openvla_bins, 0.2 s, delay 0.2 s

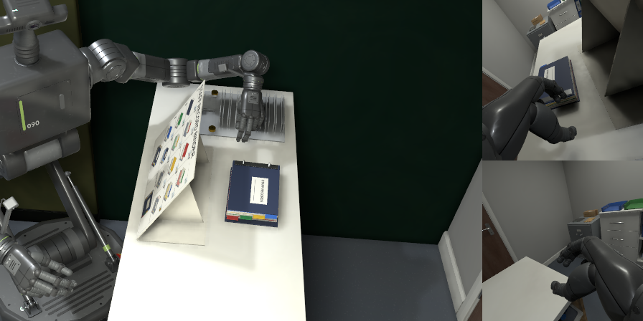R -387 264 1408, 79 37 48, 32 43 -85, 35, tips 15 22 124, 24 72 125, 7 72 125, -10 40 66, -21 39 60. L -4 -91 1992, -26 80 54, -15 -59 79, 56, tips 15 -11 124, 23 -82 126, 6 -82 125, -10 -40 66, -21 -39 60. Base. Camera 1383, 9 -73 -68

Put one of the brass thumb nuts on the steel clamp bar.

127 127 128 128 128 128 93 128 128 128 128 128 128 128 128 128 128 128 128 128 128 128 108 110 154 151 134 111 97 128 128 128 128 131 128 128 131 128 128 128 128 128 128 128 128 128 128
